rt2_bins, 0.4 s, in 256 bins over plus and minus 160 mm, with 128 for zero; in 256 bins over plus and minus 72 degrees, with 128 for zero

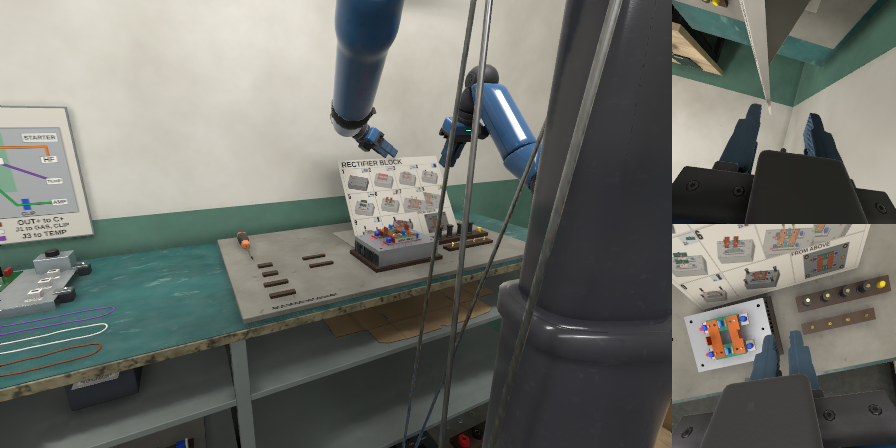R 511 -59 291, 41 15 -90, 34 -94 0, 14. L 774 60 297, 27 -78 -56, 92 39 -10, 46. Base. Camera -429 287 386, 96 -3 -28, -3 -100 -1

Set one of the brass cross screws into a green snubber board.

0 133 120 91 124 140 129 204 102 153 139 150 122 132 131 128 128 128
